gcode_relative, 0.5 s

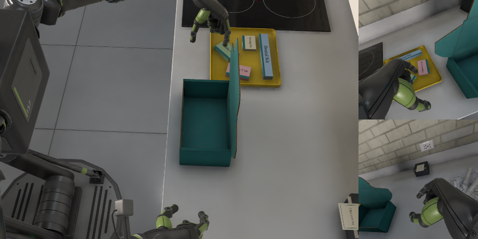R 509 -340 193, 17 80 -57, 98 -21 0, 24, tips 15 20 124, 15 74 126, 6 43 74, -10 40 66, -21 39 60. L 553 237 106, -12 -36 -93, -99 -3 14, 54, tips 15 1 125, 15 -94 125, 6 -44 74, -10 -40 66, -21 -39 60. Base. Camera 506 -711 1023, -2 58 -81, 100 5 0

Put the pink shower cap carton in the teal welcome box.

T1 G91 G1 X0.0 Y-0.4 Z-0.1 A0.0 B0.0 C0.0 S24.4
T2 G91 G1 X75.2 Y-25.6 Z-28.4 A23.2 B-5.0 C-12.9 S54.6
